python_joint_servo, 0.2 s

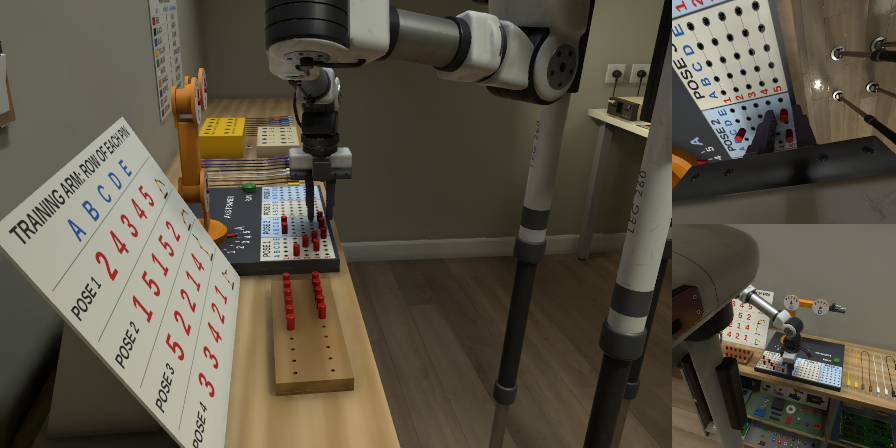R joints -28 102 109 133 94 68 -14, 524 -196 44, 0 -1 -100, -100 0 0, 24. Torso joints 659. Camera 610 815 430, -11 -92 -37, -99 11 1
arm.servo_j([-0.492, 1.781, 1.899, 2.321, 1.641, 1.180, -0.238])
arm.gripper.move(0.024)
torso.move(0.659)

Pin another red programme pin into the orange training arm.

arm.servo_j([-0.500, 1.798, 1.871, 2.329, 1.611, 1.189, -0.232])
